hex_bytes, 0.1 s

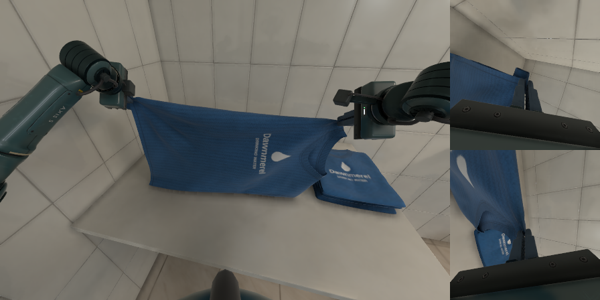R 317 190 393, 9 59 80, 2 -81 59, 3. L -313 172 520, -20 58 79, 2 -80 60, 4. Base. Head 0 36. Camera 1347, 0 59 81, 100 0 0

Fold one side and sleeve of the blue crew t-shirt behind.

803805804800800800FC57FD809805800800800FDF800800800800800
